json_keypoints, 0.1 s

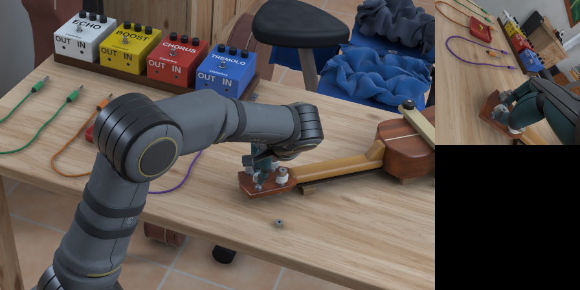R 485 5 73, 0 0 -100, 59 81 0, 2, tips 14 28 104, 15 48 106, 5 38 53. Base. Camera -300 -484 878, 62 47 -63, 63 -77 5
{"arm": {"points": [485.7, 5.0, 192.5, 478.8, -3.6, 72.5, 492.0, 14.4, 72.5], "thumb": [14.4, 27.9, 104.4], "index": [14.9, 48.1, 105.8], "middle": [5.4, 37.5, 53.1]}, "base": [0.0, 0.0, 0.000]}

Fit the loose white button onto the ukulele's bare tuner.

{"arm": {"points": [485.5, 5.4, 186.3, 479.3, -2.3, 66.3, 491.1, 13.8, 66.3], "thumb": [17.0, 43.1, 99.3], "index": [15.9, 33.9, 100.2], "middle": [5.4, 37.5, 53.0]}, "base": [0.0, 0.1, 0.000]}
